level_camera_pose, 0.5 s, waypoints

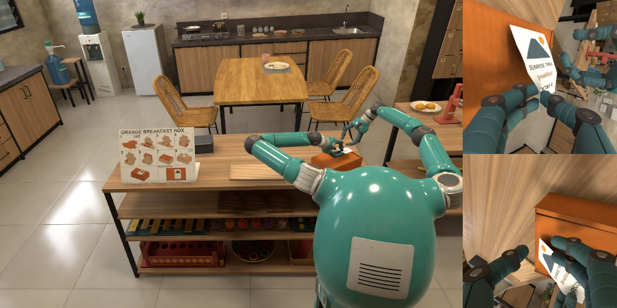R 586 872 1445, -53 84 12, 49 41 -77, 29, tips 0 -23 146, 12 22 147, -12 22 147. L 525 873 1342, 72 58 37, 51 -82 28, 0, tips 0 6 145, 12 -6 146, -12 -6 146. Base. Camera 1813, -3 54 84, 100 6 0
R647718611447584512549541423029t500500500i500500500m500500500 L631718585572558537551418528000t500500500i500500500m500500500 B500500500

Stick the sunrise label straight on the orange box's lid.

R646716613446583516550547427028 L631719585572560536553420528000t500487493i500511495m500512494
